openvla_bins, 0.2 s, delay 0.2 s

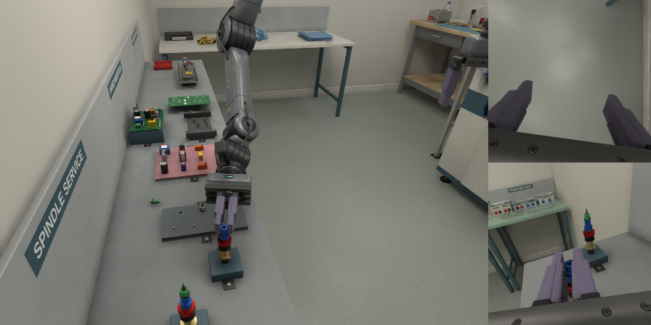R -38 118 597, -5 64 -77, -100 -4 4, 13. L 466 -124 638, -3 85 52, -98 -13 16, 94. Base. Camera 1436, 1 -85 -53

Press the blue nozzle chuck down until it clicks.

128 129 130 129 128 128 1 128 128 128 128 128 128 255 128 128 128
